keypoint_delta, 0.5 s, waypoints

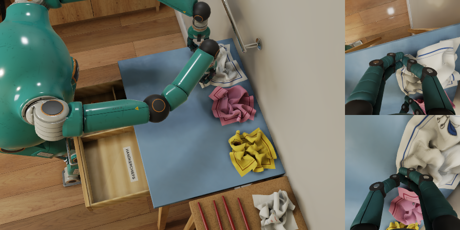R 197 1381 780, 5 100 4, 82 -6 57, 0, tips 0 -3 145, 12 0 147, -12 2 146. L 174 1381 935, 5 100 0, 100 -5 -3, 0, tips 0 7 147, 12 -5 147, -12 -5 148. Base. Camera 2180, 4 91 41, 100 -5 0

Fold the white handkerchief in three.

R496492498499501499506500504t500498501i500504500m500502501 L495493501503499498503500498t500487494i500509496m500510495
